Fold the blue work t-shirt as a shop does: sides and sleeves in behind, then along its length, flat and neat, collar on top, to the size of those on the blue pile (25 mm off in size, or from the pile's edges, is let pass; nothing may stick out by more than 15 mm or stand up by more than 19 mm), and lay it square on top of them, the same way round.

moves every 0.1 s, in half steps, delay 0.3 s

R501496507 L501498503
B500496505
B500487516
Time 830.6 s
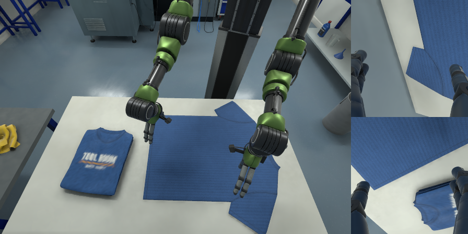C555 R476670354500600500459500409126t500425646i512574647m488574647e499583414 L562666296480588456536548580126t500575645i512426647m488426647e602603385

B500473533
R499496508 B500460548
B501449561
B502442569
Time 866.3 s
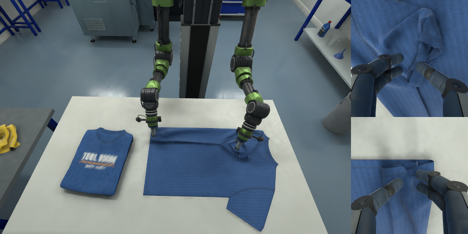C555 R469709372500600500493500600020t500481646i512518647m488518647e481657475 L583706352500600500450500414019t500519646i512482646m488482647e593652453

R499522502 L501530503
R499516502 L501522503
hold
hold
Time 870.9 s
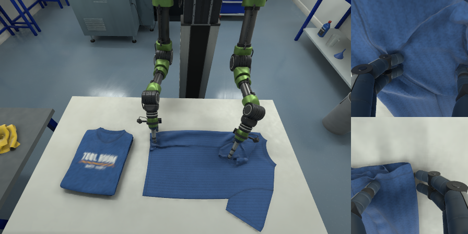C555 R469715374500600499494501600058t500443645i512518647m488518647e482658478 L583715355500600500448500415085t500586640i512483646m488483646e593653457

R500502526 L508502521
R498500525 L509502519
R499500523 L507500518
R498500519 L506502516
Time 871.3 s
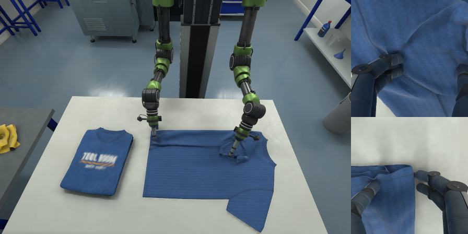C555 R469715378500600499494501600057t500444645i512518647m488518647e482658481 L584715358500600500448500415085t500586640i512483646m488484646e593654459

R501500513
L503502508
hold
hold
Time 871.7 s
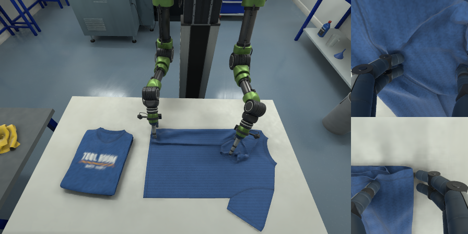C555 R469715381500600499493501600058t500443645i512518647m488518647e483658485 L586715360500600500448500415085t500586640i512484646m488484646e594655462

hold
R499496502 L501496503
R499488502 L501490503500498500500
R500474500500496500500 L502480501
R501462498 L500472500500496500500
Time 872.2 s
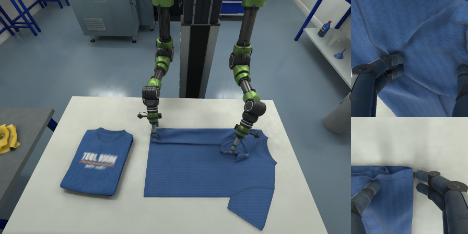C555 R469715382500600499494501600058t500443645i512518647m488518647e483658485 L586715361500600500448500415085t500586640i512484646m488484646e594655463

R501454494500492500500 L501464498500496500500
R499452491500492500500 L501464498500494500500m500499500
R499454487500490500500 L503466497500490500500
R499454482500488500500 L506468496499484502500
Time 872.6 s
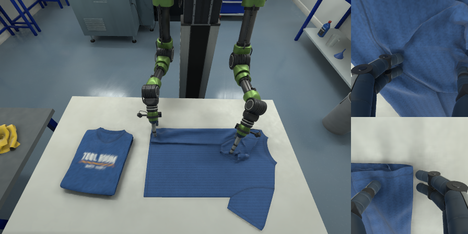C555 R469711382500600500492500600057t500444645i512518647m488518647e483658485 L586712361500600500449500414086t500586640i512483646m488483647e594655463

R500456476500486500500 L511472494500480500500
R500458470500486500500 L517474490500476500500
R500460465500486500500 L525476487500474500500
R499464462500486500500 L528480486500474500500
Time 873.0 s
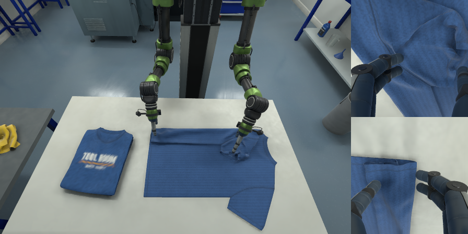C555 R469704380500600500487500599057t500444645i512518647m488518647e482658483 L587707360500600500454500411086t500586640i512483646m488482647e594655463

R499470467 L527484488500478500500
R498478473500492500500 L521488492500484500500
L513492495500490500500
hold
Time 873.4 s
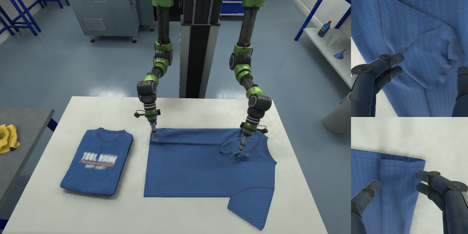C555 R469698374500600500479500598057t500444645i512518647m488518647e481658476 L590704358500600500466500406086t500586640i512483646m488482647e594655461

hold
L501498503
hold
hold
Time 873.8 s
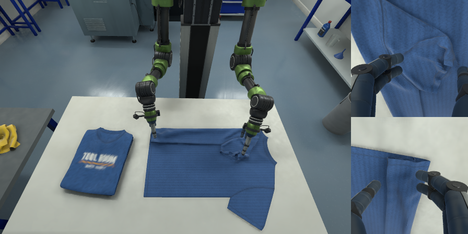C555 R469696371500600500477500597057t500444645i512518647m488518647e480657472 L592703357500600500472500404086t500586640i512483646m488482647e594654460

L499502502498500499500
L498504499
L495506496496500500500
L495510491493500501500
L492514488491500501500
L491520485489500500500
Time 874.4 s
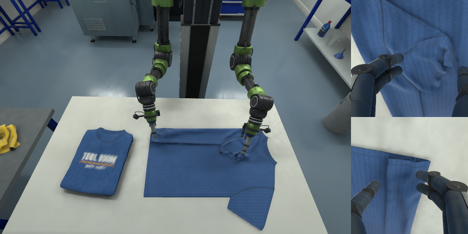C555 R469696371500600500477500597057t500444645i512518647m488518647e480657472 L592703357500600500472500404086t500586640i512483646m488482647e594655460

L488522482487500501500
L489524480485500500500
L490524478485500500500
L490522478485500500500
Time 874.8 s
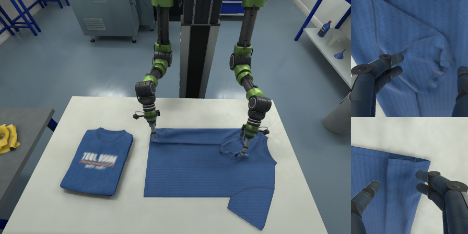C555 R469696371500600500477500597057t500444645i512518647m488518647e480657472 L591705355500600495472495404086t500586640i512483646m488482647e594655461

L491522476
L491522475491500501500
L493520471493500501500
L496518468493500501500
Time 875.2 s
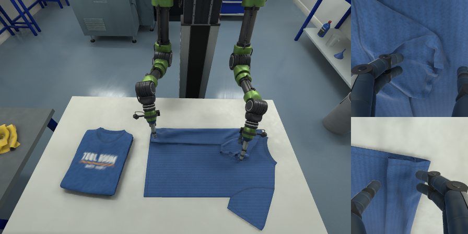C555 R469696371500600500477500597057t500444645i512518647m488518647e480657472 L589709351500599488472488405086t500586640i512482646m488482647e594655461

L499510467494500499500
L499506467
L499500467
L500498465
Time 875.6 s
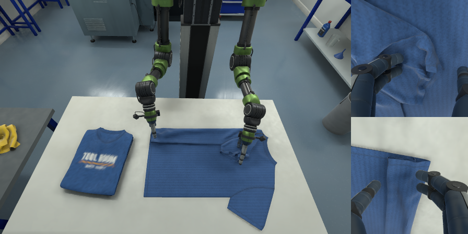C555 R469696371500600500477500597057t500444645i512518647m488518647e480657472 L588713346499599484472485405086t500586640i512482646m488482647e593654459

L500498465
L501498463
L501498463
L501498463
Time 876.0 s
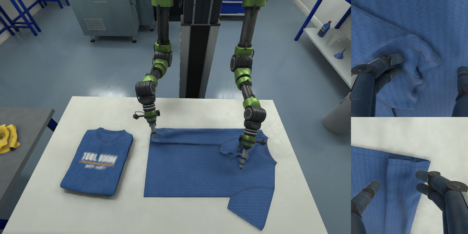C555 R469696371500600500477500597057t500444645i512518647m488518647e480657472 L588713341500599483472484405087t500586640i512482646m488482647e593652454

L501498463
L501498463
L501498463
L501498463
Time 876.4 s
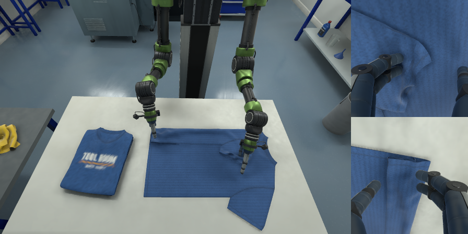C555 R469696371500600500477500597057t500444645i512518647m488518647e480657472 L588713335500599483472484405087t500586640i512482646m488482647e593650448

L501498463
L501500463
L501500463
L501498463
